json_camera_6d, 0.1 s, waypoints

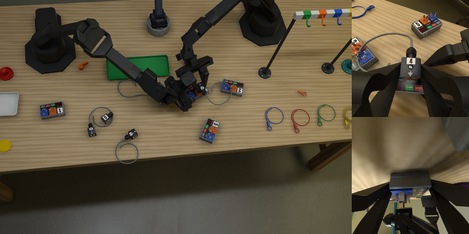R 61 -94 1566, 58 -5 81, -51 -80 31, 54. L 98 -118 1530, 28 82 50, -86 44 -25, 27. Camera 1412, 7 -40 -92
{"right": {"position": [0.061, -0.094, 1.566], "rotation": [-0.638, 0.591, 0.493, -0.507, -0.805, 0.309], "gripper": 0.054}, "left": {"position": [0.098, -0.118, 1.530], "rotation": [0.425, 0.360, -0.831, -0.861, 0.444, -0.248], "gripper": 0.027}}

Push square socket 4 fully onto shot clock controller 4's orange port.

{"right": {"position": [0.061, -0.095, 1.567], "rotation": [-0.643, 0.599, 0.477, -0.516, -0.800, 0.307], "gripper": 0.050}, "left": {"position": [0.098, -0.118, 1.530], "rotation": [0.424, 0.361, -0.831, -0.861, 0.445, -0.245], "gripper": 0.023}}
